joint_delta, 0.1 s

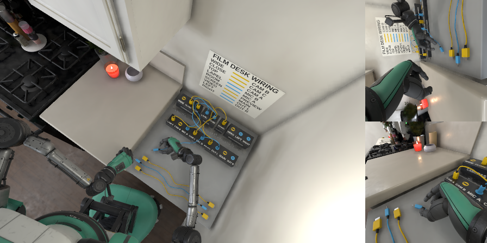R joints 23 44 -17 92 92 -66 -4, 488 -188 45, -28 61 -74, 91 42 1, 11, tips 15 29 124, 15 65 126, 6 44 74, -10 40 66, -21 39 60. L joints 110 13 -114 129 34 -87 56, 397 -33 135, 61 43 -67, -58 82 0, 10, tips 15 -29 124, 15 -64 126, 6 -44 74, -10 -40 66, -21 -39 59. Torso joints 291. Base. Camera 285 -280 1028, 36 2 -93, 27 -96 8

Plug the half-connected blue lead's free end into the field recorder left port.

R496497497503496505501501t500500501i500500500m499500500r500500500l500500500 L500500500500500500500499i500500500m500500500r500499499l500500500 B500500500
